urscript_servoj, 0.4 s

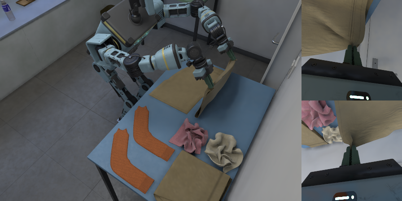R joints 141 21 -84 55 -103 81 -146, 755 -200 1077, 57 -1 -82, 0 100 -1, 3. L joints -47 147 87 81 63 -64 54, 746 202 962, 70 -1 -71, 1 100 0, 3. Torso joints 308. Base. Camera 977 -1036 1962, -37 51 -77, 83 56 -3
servoj([2.4667, 0.3662, -1.4738, 0.9577, -1.7977, 1.4090, -2.5437]) # right
rq_move(247) # right
servoj([-0.8191, 2.5626, 1.5115, 1.4087, 1.0972, -1.1166, 0.9483]) # left
rq_move(249) # left
set_torso([0.308])
set_base([0.000, 0.000, 0.0000])

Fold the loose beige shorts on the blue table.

servoj([2.4655, 0.3914, -1.4791, 1.0158, -1.8095, 1.4087, -2.5125]) # right
rq_move(254) # right
servoj([-0.8184, 2.5541, 1.5069, 1.4319, 1.0898, -1.1203, 0.9653]) # left
rq_move(253) # left
